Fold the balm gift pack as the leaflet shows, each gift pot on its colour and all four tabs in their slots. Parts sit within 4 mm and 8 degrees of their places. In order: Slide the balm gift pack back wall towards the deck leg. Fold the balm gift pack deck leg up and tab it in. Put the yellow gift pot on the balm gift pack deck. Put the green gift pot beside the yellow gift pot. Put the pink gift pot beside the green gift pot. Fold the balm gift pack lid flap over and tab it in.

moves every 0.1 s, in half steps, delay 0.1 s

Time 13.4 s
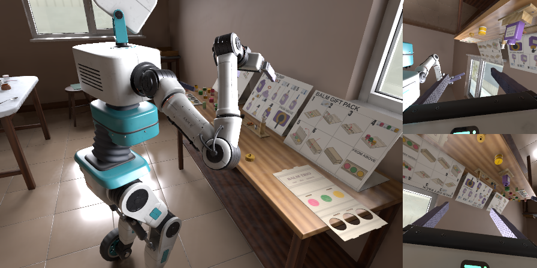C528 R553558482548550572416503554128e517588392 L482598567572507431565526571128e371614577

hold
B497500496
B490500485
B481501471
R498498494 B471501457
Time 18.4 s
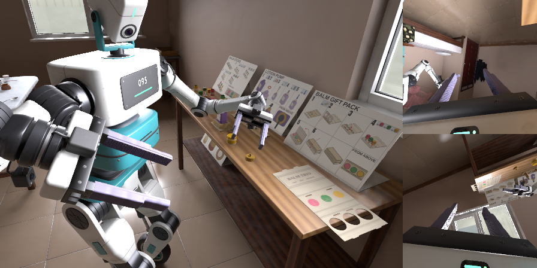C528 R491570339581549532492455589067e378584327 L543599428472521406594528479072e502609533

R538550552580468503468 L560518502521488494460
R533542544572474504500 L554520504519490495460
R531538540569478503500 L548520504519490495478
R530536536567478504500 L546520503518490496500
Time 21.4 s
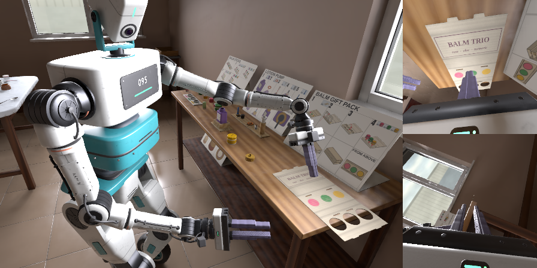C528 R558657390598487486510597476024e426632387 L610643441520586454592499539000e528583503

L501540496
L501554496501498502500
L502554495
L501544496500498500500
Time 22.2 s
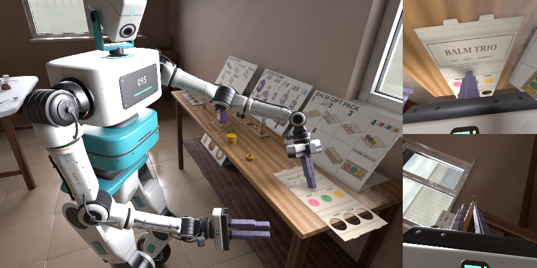C528 R558657390598487486510597476024e426632387 L610655439522586454591499541000e526586498

R502500499 L423520515e470544587
R508500497 L414522514
R513500495 L412522515
R519498493501498502500 L412522515
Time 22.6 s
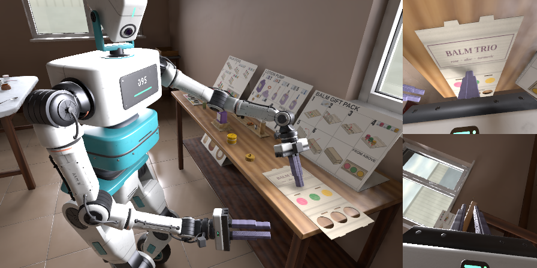C528 R559657390598487486510597476024e427632387 L597655441523586454591498542000e521595516

R523498494 L414522516
R524500491 L414522514
R525498493 L416522513
R521498494498498501500 L428522513e476504539
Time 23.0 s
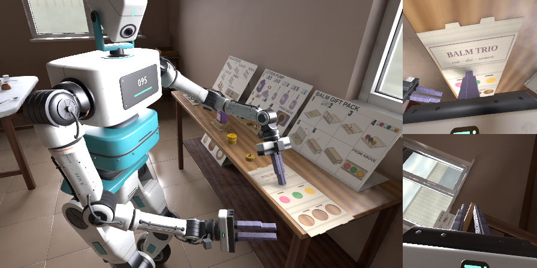C528 R563657388598487487509597476024e431631386 L581655444523585453591498542000e513600530

R515500495 L445522511e484500527
L464522507
hold
hold
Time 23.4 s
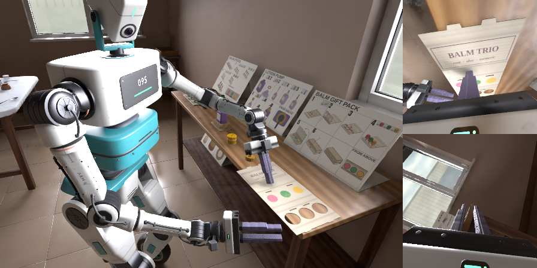C528 R566657387598487488510596475024e434630385 L571655446524585453591498542000e509600537

hold
R515498499
R528498496502498499500
R538496495502496499500
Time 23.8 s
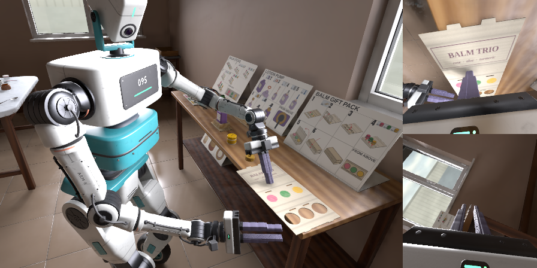C528 R567656387598487488509596475024e435630385 L571655446523585453591498542000e510600536

R538496495
R532496495500498500500
R524500496500498500476
R514502497501498502500
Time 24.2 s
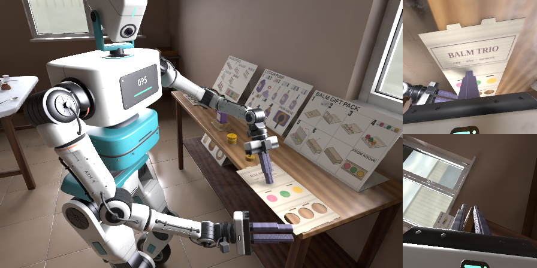C528 R575655386599486490511597476024e444627384 L571655446523586453591499542000e510600536

hold
hold
hold
hold
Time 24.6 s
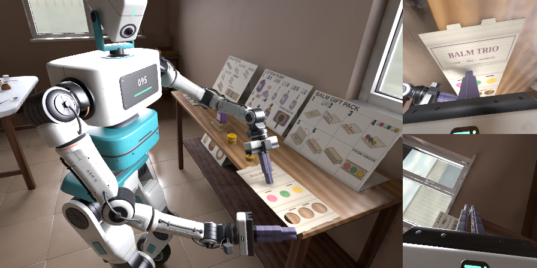C528 R577655386599487491511597477002e446626383 L571655445523586453591499542000e510600536

R501500497
R499490498496500499500
R500476500490500495500
R498460507474500488500
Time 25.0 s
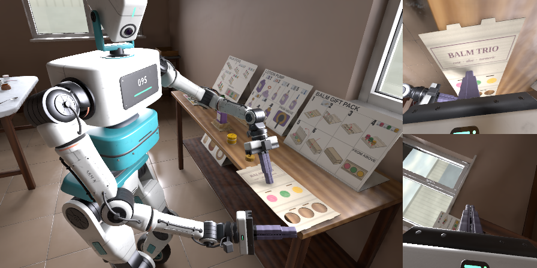C528 R577653386599486491511596475001e445627383 L571655445523586453591499542000e510600536

R495442515459500481500
R490436525447500477500
R486440533442500474500
R483448542439500473500
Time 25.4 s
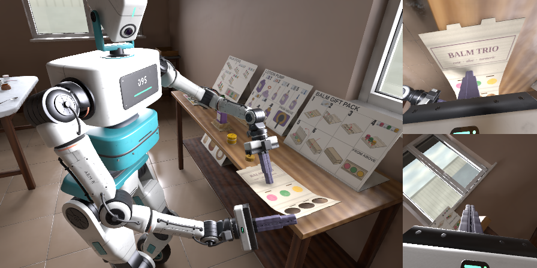C528 R575641389595470498524580446001e444627381 L571655445522586453591499542000e510600536

R481454547437500472500
R482462549437498472500
R482470549439498473500
R484480544439498473500
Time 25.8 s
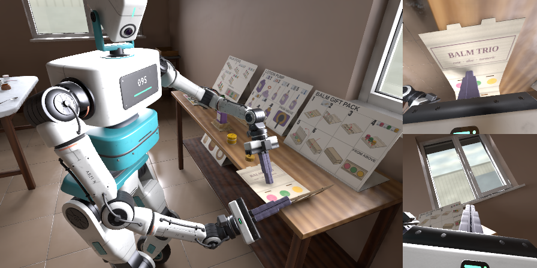C528 R571631398587454516537540416001e447625379 L571655445522586453591499542000e510600536

R486488539437498474500
R489492534437500472500
R490496531437500474500
R489498529437498474500
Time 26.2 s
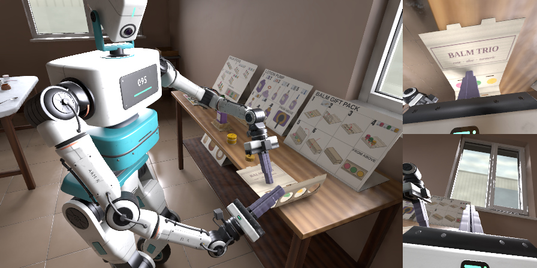C528 R567628406577450539540490409001e451622375 L571655446522586453591499542000e510600536

R490502527437498474500
R492504526437500474500
R492504524443500476500
R497504514465500485500
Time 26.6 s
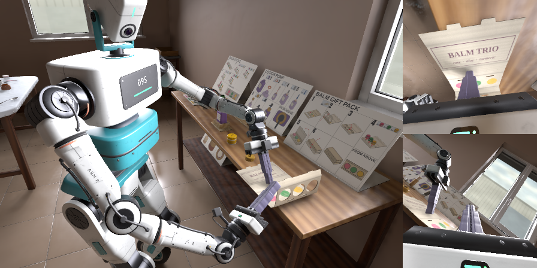C528 R565628412568459561533443425001e454619369 L571655446522586453591499542000e510600536

hold
hold
hold
R498504511473500489500
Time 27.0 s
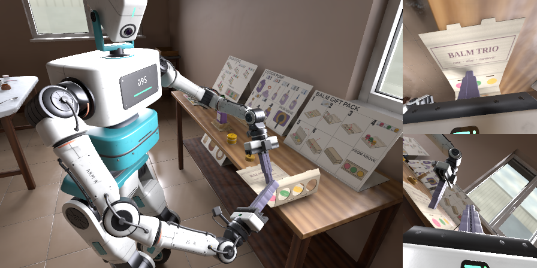C528 R564628413566462565530434431001e454618366 L571655446522586453591499542000e510600536

R495508521447500477500
R493510522437500474500
R493512522437500474500
R495514521437500472500
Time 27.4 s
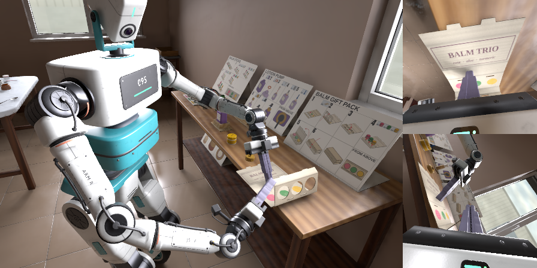C528 R562630418561479576518410460001e453616359 L571655446522586453591499542000e510600536

R494516519437500472500
R494516519439500473500
R494518519439500473500
R495520521437500474500
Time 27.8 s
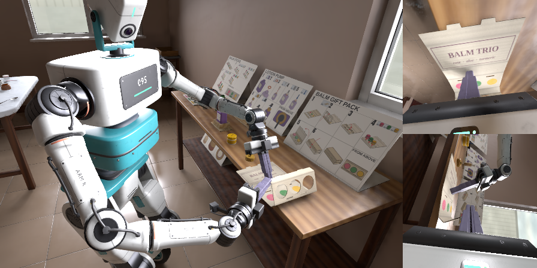C528 R561633422560503580497400506001e451612350 L571655446522586453591499542000e510600536

R495524521437498474500
R495528521437498474500
R494530524440498475500
R496526518448498478500
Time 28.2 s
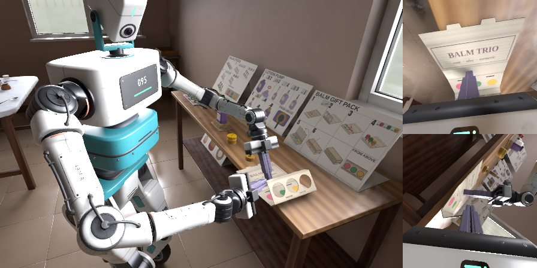C528 R558638427563528572478417551001e453603341 L571655446522586453591499542000e510600536

R499522515457498481500
R500522513460498484500e580382510
R501526510453498483500
R504534505443500478500e587386564
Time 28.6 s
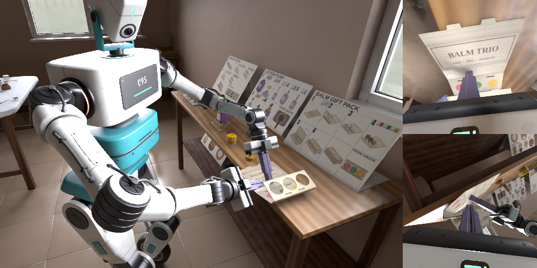C528 R557643430568540561467442574001e467581338 L571655446522586454591499542000e510600536

R506536498437500474500e569422573
R509534495436500474500e552458573
R507532495443500478500e534490558
R506530498451500482500e520512544
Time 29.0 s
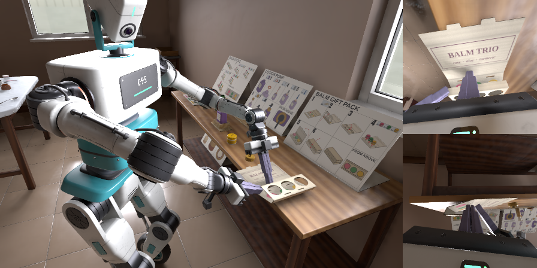C528 R557650429577548541460487591001e482565352 L571655446522586453591499542000e510600536

R504524501466500487500e514514533
R503518503478500493500e508514523
R503512503489500498500e500516506
R503512503e498514501
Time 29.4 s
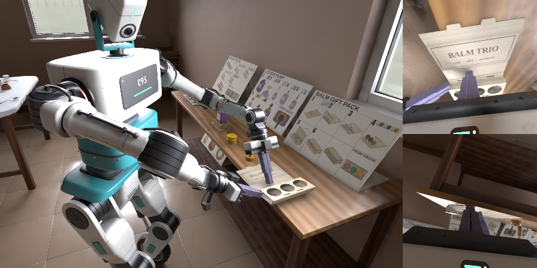C528 R557654428582549529461512591001e485568358 L571655446522586453591499542000e510600536

R503512503e498512501
hold
hold
hold
R500506511486500497500e506506517
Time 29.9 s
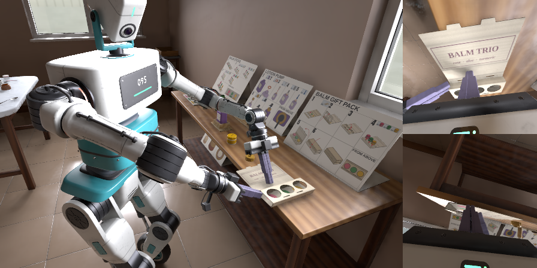C528 R557654428582549529461512591001e484570358 L571655446523586453591499542000e510600536

R495504515474500492500e510510528
R492504520481498494500e506516521
R493506522e498520507
R497508514e496518499
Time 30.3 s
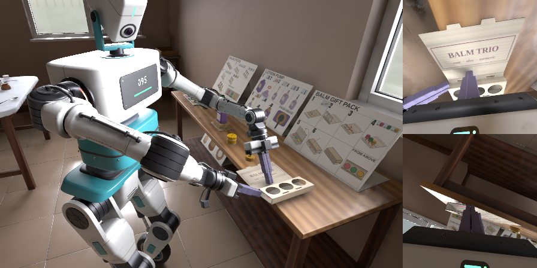C528 R557654430585547523462526589001e485571361 L571655446522586453591499542000e510600536

R500510506e494514496
Re497508497
hold
hold
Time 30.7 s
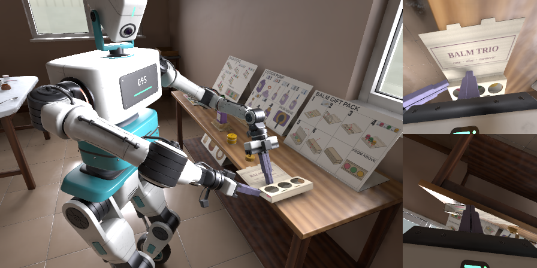C528 R556654431585548523462526589001e484574360 L571655446522586453591499542000e510600536

hold
R501504502501500502518e497506497
R501502502e493512492
R501500502e496508495
R498500501500500500500 L491516503
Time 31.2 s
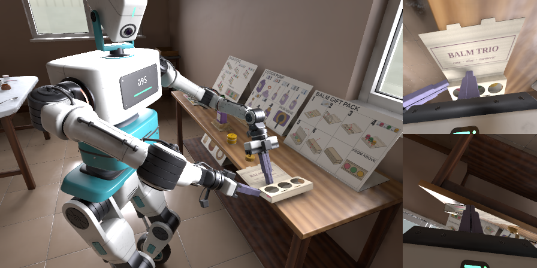C528 R556654431585548523462526589001e483576359 L571655446522586453591499542000e510600536

R488500496e492508490 L489496504
R478500487e486510479 L491470503
R460500483 L498434501
R450502484499498498500 L497418503502502499500
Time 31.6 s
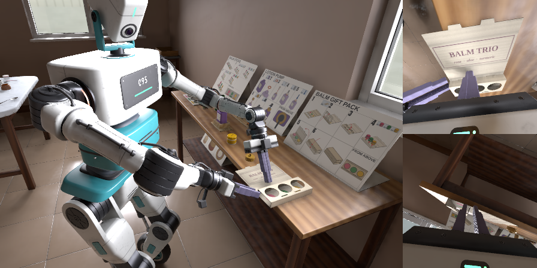C528 R554654430585548523462526589019e481577356 L570652446521586454591500541000e510599537

R456502497492490488500e477528476 L490430525507514495500
R471502513482482474500e471550485 L482450551516530492500
R483500525475474466500e464562488 L473476580527546486500
R489500529471470461500e463558492 L464496600534558483500
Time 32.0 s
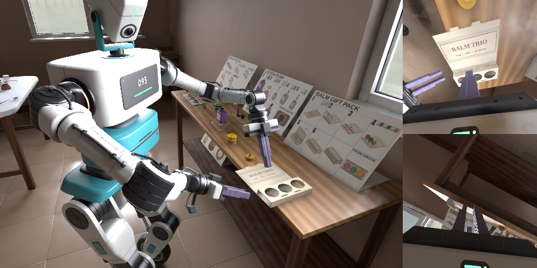C528 R545654429587541526458535584019e476583351 L568637452519588458595494531000e513592541

R488502532471468461500e467552497 L461504610536564483500
R486502539471468461500e478538504 L462504613536566481500
R486502539472468459500e483532506 L462504613538566480500
R486500539472466459500e484528508 L464504613538564482540
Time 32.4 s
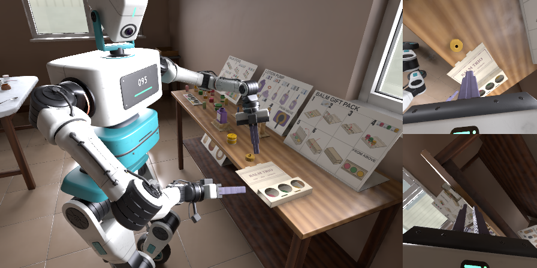C528 R542655436589523540455565562019e470594350 L560637475517595473596478481000e507582555

R486502537471468461500e483526506 L466502612538564482540
R484502538471468461500e491518510 L466502612538564480540
R483504540471466461500e498514513 L467502610538564480540
R482504538471468461500e504510516 L469500609538564482540
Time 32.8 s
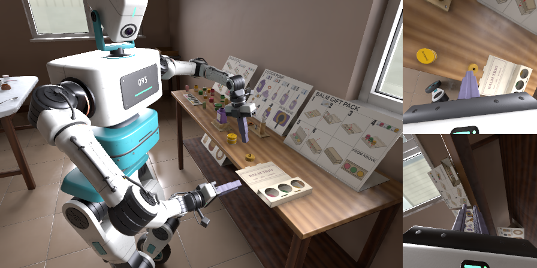C528 R539655445581508558467588535019e467600352 L552637500524597491570477433003e495568568

R481506536471468461500e505508515 L471500604538564482540
R481506536472468463500e511502517 L474502592534562482536
R486504531478474469500e512498517 L477510572527546486500
R490504520484482478500e508498512 L483520553518528491500
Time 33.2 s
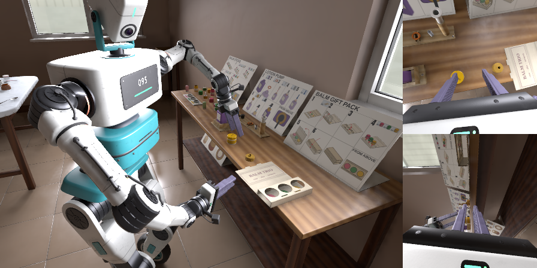C528 R535656453566501575490599508019e468601356 L546637522537593503527492404080e479547576

R495504510492490488500e502500506 L492526531508514497500
R499500503 L497524514
L498516505
hold
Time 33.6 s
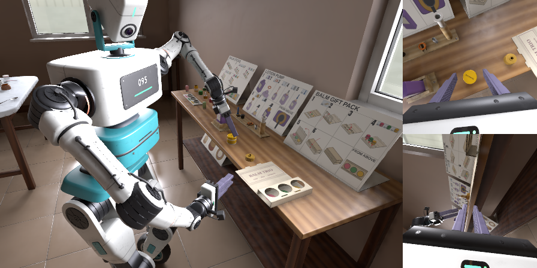C528 R534657456559500581500600500019e469601358 L544642530541591505513499401079e475541577

hold
hold
L500514500502500499500
L500526500502502499500
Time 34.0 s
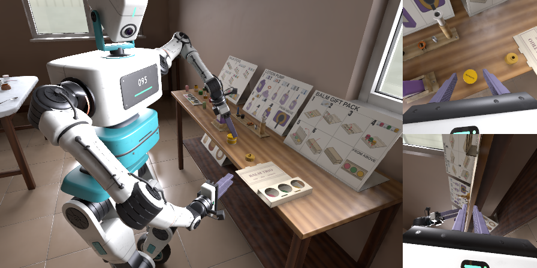C528 R534657456559500581500600501019e469601358 L544643530541591505513500401079e476541577

L501530502
L501526502500502500460
L500516500500500500460
L498504501500500500460
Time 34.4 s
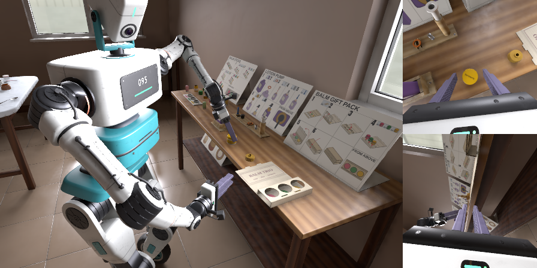C528 R534657456559500581500600500019e469601358 L544649530542591505512500401079e478545576

hold
L500500500
L500500500500500500473
hold
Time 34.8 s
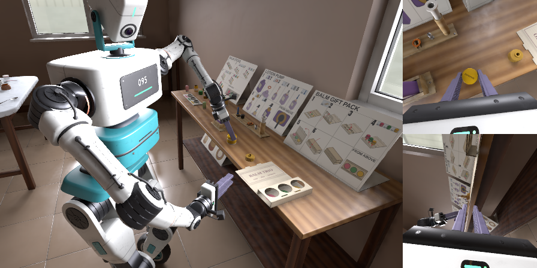C528 R534657456559500581500600501019e469601358 L543649530542591505512500401046e478545576

hold
L502498499
L502482499
L502460499
L507440489
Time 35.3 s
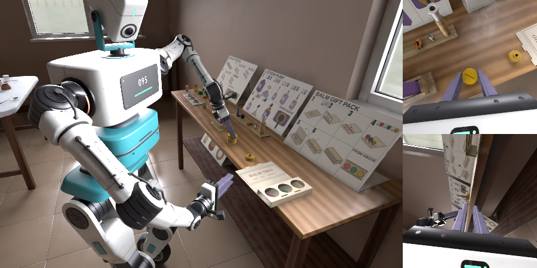C528 R534657456559500581500600501019e469601358 L544646530542591505512500401046e478544576

L517432471
L537450438500502500500
L555476406500506500500
L565492392500506500500
